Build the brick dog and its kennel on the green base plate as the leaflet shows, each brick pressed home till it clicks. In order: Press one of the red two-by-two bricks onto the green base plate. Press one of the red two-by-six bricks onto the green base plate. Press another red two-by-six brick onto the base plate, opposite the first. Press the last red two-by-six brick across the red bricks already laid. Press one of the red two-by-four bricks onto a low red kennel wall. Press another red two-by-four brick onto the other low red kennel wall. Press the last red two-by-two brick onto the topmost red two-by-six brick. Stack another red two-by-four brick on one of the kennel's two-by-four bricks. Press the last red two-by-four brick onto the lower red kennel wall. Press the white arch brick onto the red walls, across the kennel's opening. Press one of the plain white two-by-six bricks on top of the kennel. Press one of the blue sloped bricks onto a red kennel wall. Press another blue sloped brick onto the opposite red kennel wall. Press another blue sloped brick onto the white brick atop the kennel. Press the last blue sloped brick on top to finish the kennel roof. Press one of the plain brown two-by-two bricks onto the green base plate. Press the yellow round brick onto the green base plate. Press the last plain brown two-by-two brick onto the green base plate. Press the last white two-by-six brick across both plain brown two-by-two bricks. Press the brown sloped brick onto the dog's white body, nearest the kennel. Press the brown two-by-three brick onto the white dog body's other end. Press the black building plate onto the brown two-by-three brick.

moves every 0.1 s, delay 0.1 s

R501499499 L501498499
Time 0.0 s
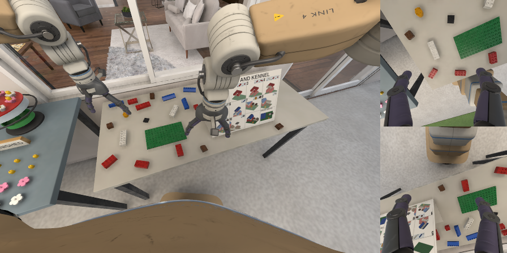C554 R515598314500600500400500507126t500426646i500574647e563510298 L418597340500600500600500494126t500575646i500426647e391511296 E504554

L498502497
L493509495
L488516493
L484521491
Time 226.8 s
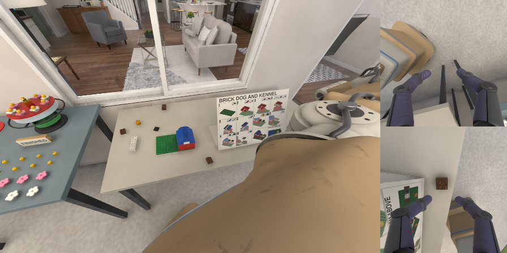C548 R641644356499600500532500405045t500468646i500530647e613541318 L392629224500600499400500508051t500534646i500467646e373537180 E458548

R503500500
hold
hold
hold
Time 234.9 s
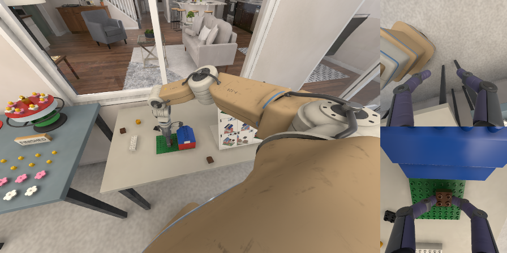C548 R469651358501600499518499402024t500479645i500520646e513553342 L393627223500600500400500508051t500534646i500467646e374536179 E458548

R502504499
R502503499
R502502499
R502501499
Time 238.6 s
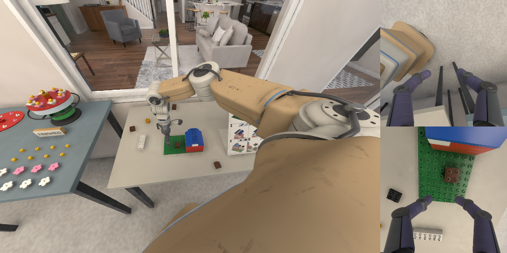C548 R469646358501600499517499402044t500470646i500530647e511550344 L393628224500600500400500508051t500534646i500467646e375536179 E458548

B522484572
B523483574
B524483575
B524483574
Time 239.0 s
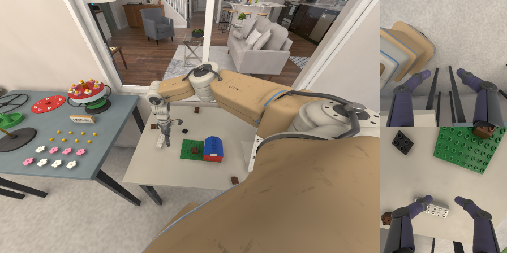C548 R469646358501600499517498402044t500470646i500530647e513550343 L393628223500600500400500508051t500534646i500467646e374536180 E458548

B523484572
B520485565
B518487557
B515489547
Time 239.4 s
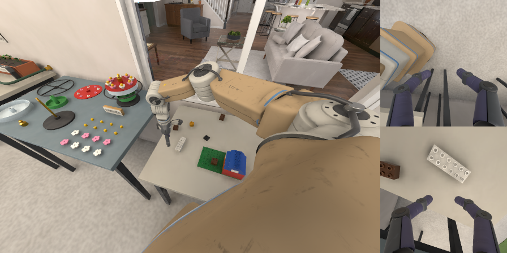C548 R469647358502600499517498402044t500470646i500530647e511550344 L393628223500600500400500508051t500534646i500467646e375536177 E458548

B511491536
B507495523
B503498511
hold
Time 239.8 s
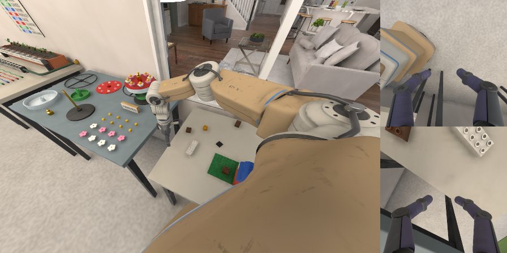C548 R470647358502600499517498402044t500470646i500530647e513550342 L393628223500600500400500508051t500534646i500467646e374536179 E458548

hold
hold
hold
R510498504500503500500
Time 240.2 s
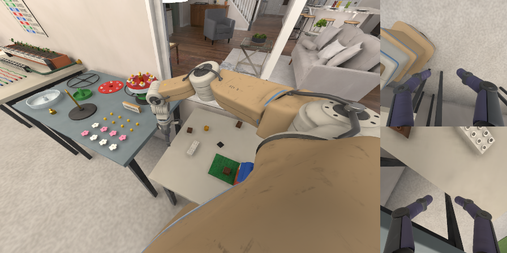C548 R469646358501600499517499402044t500470646i500530647e513550343 L393628223500600500400500508051t500534646i500467646e374536180 E458548

R521497510500507500500
R531497516500511501500
R538497520500515501500
R545497524500517500500
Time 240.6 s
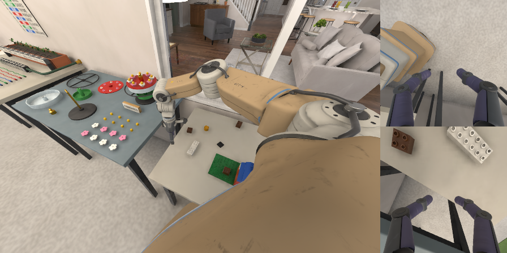C548 R477646362501600499508499400044t500470646i500530647e521550347 L393628223501600500400501508051t500534646i500467646e374536180 E458548

R551496527500519500500
R554495529500521500500
R557496530500522500500
R554496528500521500500
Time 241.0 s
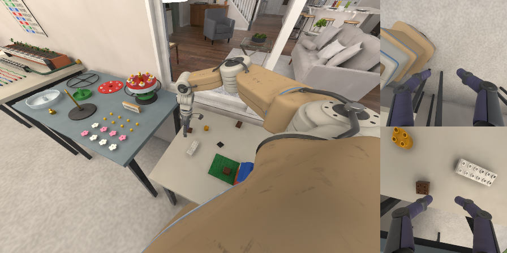C548 R498645374500600499479499402044t500470646i500530647e540549353 L393628223500600500400500508051t500534646i500467646e374536179 E458548

R550496526501519500500
R543496523501516500500
R537496520500514500500
R531497516500512500500
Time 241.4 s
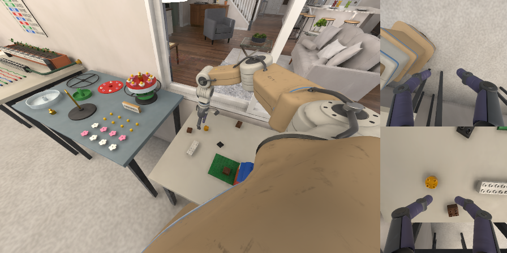C548 R517644385500600500454499411044t500470646i500530647e554548353 L393627223500600500400500508051t500534646i500467646e374536179 E458548

R523497511501509500500
R512497505501505499500
R504498501
hold
